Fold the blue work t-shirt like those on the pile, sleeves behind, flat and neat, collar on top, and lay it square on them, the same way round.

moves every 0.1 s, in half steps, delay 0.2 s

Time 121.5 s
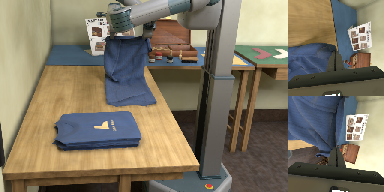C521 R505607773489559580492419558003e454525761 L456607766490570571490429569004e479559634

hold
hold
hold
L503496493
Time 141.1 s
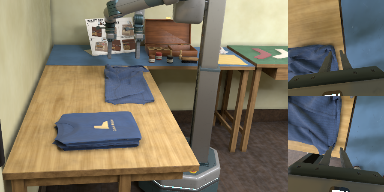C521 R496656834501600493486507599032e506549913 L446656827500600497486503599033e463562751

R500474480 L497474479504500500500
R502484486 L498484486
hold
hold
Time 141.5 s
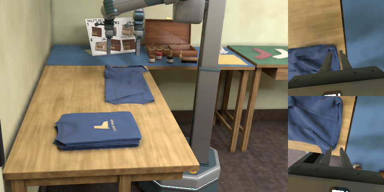C521 R496650831500600496486504599032e502547910 L445650824500600500486500599033e459558744

hold
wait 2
R502498496
R502498496 L500496496
R502498496
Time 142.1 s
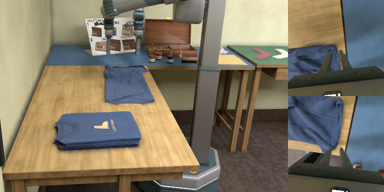C521 R496650830500600496486504599032e501547909 L445650823500600500486500599033e459558743

R502498496
L504498497
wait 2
R504500495502498501503 L507498485500496500505
R507500494502494501500 L513496473500490500511
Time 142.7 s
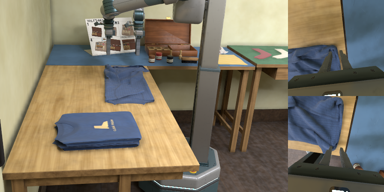C521 R496650830500600496486504599032e501547909 L445649823500600500486500599033e459557742

R511502490502488501500 L522496453500482500500e484494457
R515504487502482501500e484498488 L529494438500476500509
R521508483502478501500 L536494422500468500500
R524510482502474501500 L542492409500462500509
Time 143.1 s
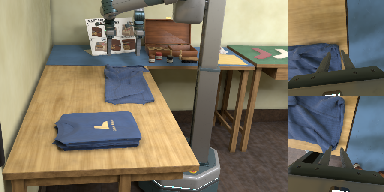C521 R496650829500600497482503598035e500547908 L447649819500600500480500598053e457557739

R525510481502472501500 L546494402500458500500
R524510482503470499503 L546494400500456500509
R525510481503470499500 L546496402500456500500
R524510482502470501500e487518481 L544496406501456498509
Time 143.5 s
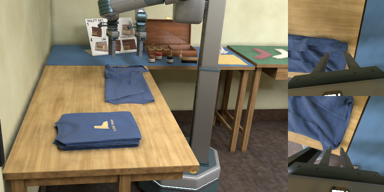C521 R500652827500600498468502595035e497549905 L453649805499600500460500592071e454557725

R524510482502470501500e489522482 L543498408501456498500
R524510482502472501500e487520481 L542498409499456497508
R524510482502472501500e484518477 L541498411498456499500
R524512482502472501500e490524480 L538498414498456499507
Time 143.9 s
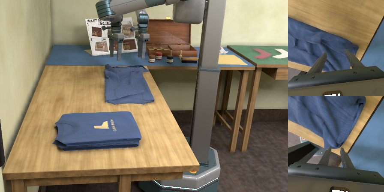C521 R503654824500600499453501588038e495551902 L460648790499600501439499579088e453558710

R524512482502470501500e491524481 L539498417500456500500
R522510481502472501500e491524481 L537500416500456500507
R524508482500472500500e498524486 L539502417500456500500
R524508482500474500500e506532492 L537504416498456499506
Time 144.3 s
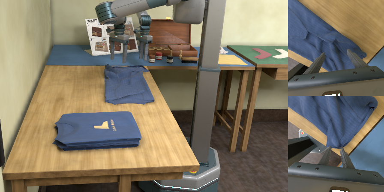C521 R507656822500600500439500579038e493555899 L466648776499600500421499561102e455560696

R524508482500474500500e504530491 L536506418498456499500
R525508485500474500500e498524486 L536508418499456497506
R523508484500474500500e490516480 L535512419500456500500
R523508484500476500500 L534516423500456500507
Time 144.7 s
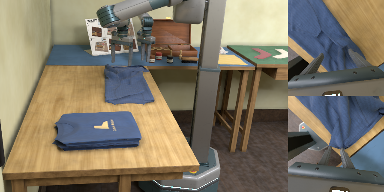C521 R510657819500600500428500569038e493560896 L472649763500600500408500540114e458563683

R521510483500474500500e499522484 L533520429500456500500
R522512486500474500500e509530491 L530522435500456500506
R518514489500474500500e508528493 L527524442500456500500
R516518490499476502500 L523530451500456500500
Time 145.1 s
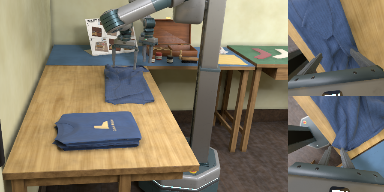C521 R514659816500600500419500558038e492563893 L477652751500600500401500516127e464566670

R511528490499478502500 L519550460500462500500
R509542491500482500500 L514570469500470500500
R505552494500486500500e513536491 L512582479500480500500e528540491
R504556497e529544500 L508584488
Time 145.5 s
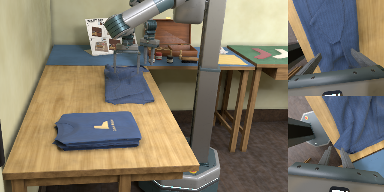C521 R516662815500600500412500547038e493568892 L481658743500600500400500493126e471571662

R504554500e530542503 L504572495
R504546502e523532502 L503556499
R502530501 L502534501
hold
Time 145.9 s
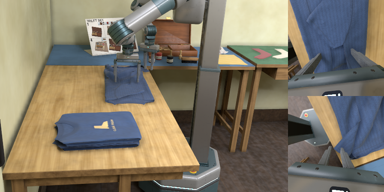C521 R516671814500600500410500543038e496574891 L482671741500600500401500486126e475577661

L503506499500500500500
hold
hold
hold
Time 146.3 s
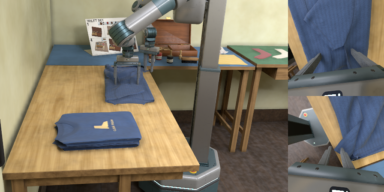C521 R516674814500600500410500543038e497576891 L482674741500600500401500486126e476579661

hold
R500502500500498500496
R497502501500498500491
R497502501
R497502501500500500496
R495502502
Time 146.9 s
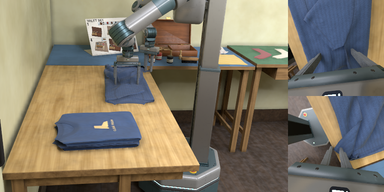C521 R516674814500600500409500542029e497576891 L482674741500600500401500486126e476579661

R495502502498500499496
R495502502
R495502502500500500496
R494502504
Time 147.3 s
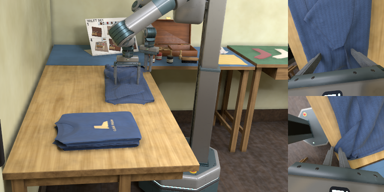C521 R515674815500600500409500542021e497576891 L482674741500600500401500486126e476579661

R494502504500500500496
R494502504
R494502504500502500497
hold
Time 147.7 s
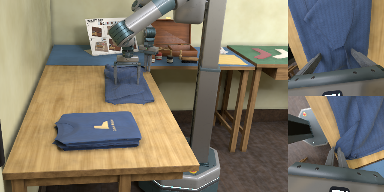C521 R515674815500600500409500542012e497575891 L482674741500600500401500486126e476579661

R496502503500500500497
hold
R499502502500500500505
hold
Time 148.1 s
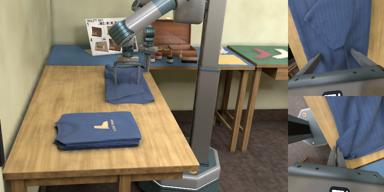C521 R514674815500600500409500542004e497575892 L482674741500600500401500486126e476579661

R499502502500500500495
hold
hold
hold
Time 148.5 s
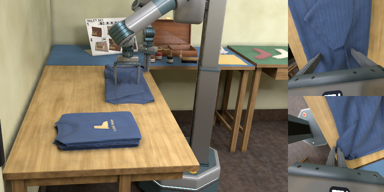C521 R513674816500600500409500542005e497575892 L482674741500600500401500486126e476579661

hold
hold
R500502500500502500490
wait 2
R502502501500500500500
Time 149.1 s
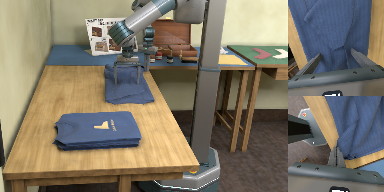C521 R513674816500600500409500542003e497574892 L482674741500600500401500486126e476579661

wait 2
R501496503
R499488502499500497500
R496478503498500495500
R494468504496500494500 L503506499
R489460506497500492500
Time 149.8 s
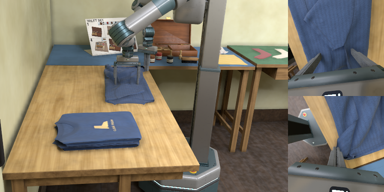C521 R513673816501600500409501542003e497574893 L482674741500600500401500486126e476579661

R485454508496500489500
R477456511493500486500
R472458513492500483500
R464464516491500481500
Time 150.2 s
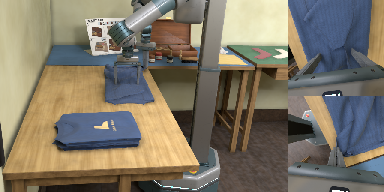C521 R511667817505600497409506542003e496568895 L482674741500600500401500486126e476579661

R461470517491500481500e491436520
R458478518491502481500
R456484519490502480500
R456492519490500480500
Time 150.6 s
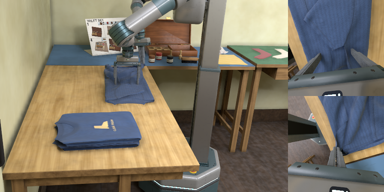C521 R505662820516599493411517541003e495558900 L482674741500600500401500486126e476579661

R454498518489500477500
R454504518489500477500
R455508516489502477500
R457512517489500477500
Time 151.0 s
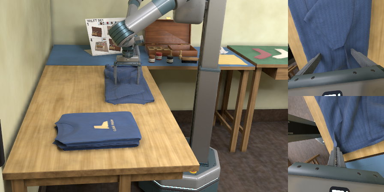C521 R498661823528595487414530540003e494552902 L482674741500600500401500486126e476579661

R458514518489500477500
R461520517489500477500
R465524514490500480500
R468526512491500482500
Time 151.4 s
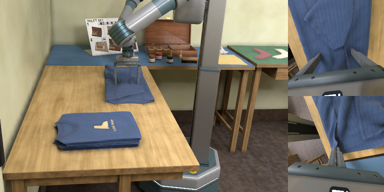C521 R491663826540590482419544538003e494552901 L482674741500600500401500486126e476579661

R475526511492500485500
R481522507494500489500
R489518506495500491500e490520480
hold
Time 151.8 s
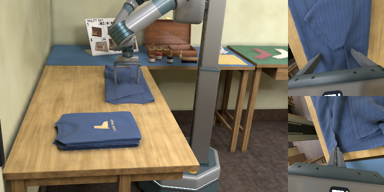C521 R485667828549584477424554535003e493558898 L482674741500600500401500486126e476579661

R497504501
hold
hold
R502500501501500498500
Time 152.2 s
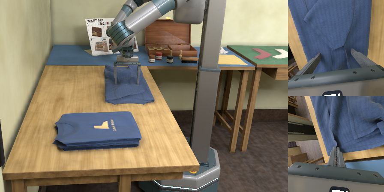C521 R484669829551582476425557534003e492560896 L482674741500600500401500486126e476579661

hold
hold
R501498498
R501498498500500500521
hold
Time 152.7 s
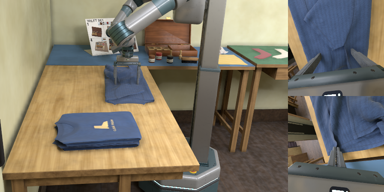C521 R484669829552582476426557535003e492560895 L482674741500600500401500486126e476579661

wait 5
R502498501
R503500504
hold
hold
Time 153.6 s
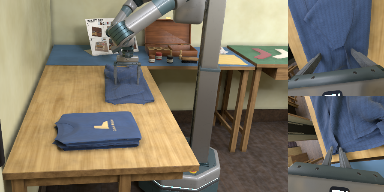C521 R484669829552582476426557535024e492560895 L482674741500600500401500486126e476579661

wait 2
R492496503
R483492508
R469488514
R458482518499500502507
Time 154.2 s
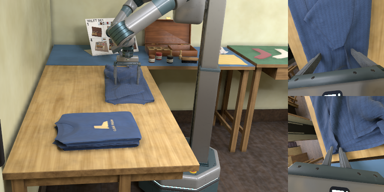C521 R484669829552582476426557535024e492560895 L482674741500600500401500486126e476579661

R456472515501494512500
R461464508502486523505
R468460503503480532500
R474464499504478535504e497448516
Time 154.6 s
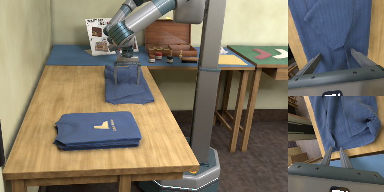C521 R478667832551582476425557534031e491559895 L482674741500600500401500486126e476579661

R475470493504476535500e492454507
R475480482505472533504e485462495
R478486472505470533500
R480490462505468531503
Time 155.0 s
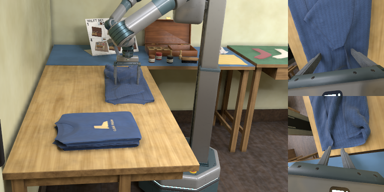C521 R473661832538591483412541526040e491551898 L482674741500600500401500486126e476579661

R482492454505468531500
R484496449505468531503
R486502445507468532500
R487510443508470530500
